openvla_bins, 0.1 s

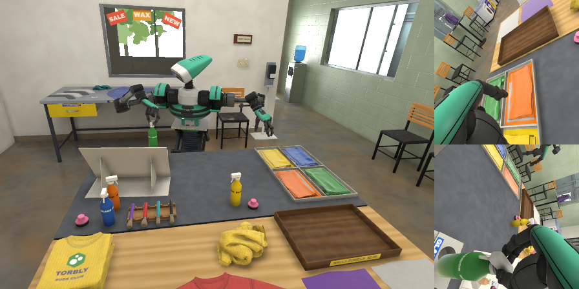R -392 -135 1521, -7 100 -4, 99 6 -10, 12, tips 15 34 123, 22 61 125, 6 62 124, -10 43 56, -22 42 51. L 275 -75 1520, 9 90 42, -60 -29 75, 96, tips 15 12 123, 23 -102 125, 6 -106 125, -10 -40 66, -22 -39 60. Base. Camera 806, 4 -91 -41

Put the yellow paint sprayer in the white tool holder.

128 128 128 128 128 128 0 128 128 128 128 128 128 128 128 128 128 128 128 128 128 128 128 128 128 128 128 128 255 128 128 128 128 128 128 128 128 128 128 128 128 128 128 128 128 129 116
